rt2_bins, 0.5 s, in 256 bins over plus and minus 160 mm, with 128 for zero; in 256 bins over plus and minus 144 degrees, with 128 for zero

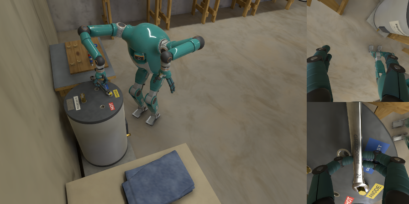R 517 -111 812, 13 -5 -99, -96 24 -14, 18, tips 0 -19 131, 12 17 131, -12 17 130. L 424 428 1029, 0 0 -100, 0 -100 0, 126, tips 0 75 145, 12 -74 147, -12 -74 147. Base. Camera 1367 945 2001, -58 -37 -73, -56 83 3

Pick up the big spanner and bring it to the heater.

0 128 131 128 128 128 128 247 128 128 128 128 128 128 128 128 128 128 128 128 128 128 128 0 128 128 128 128 128 128 128 128 128 128 128 128
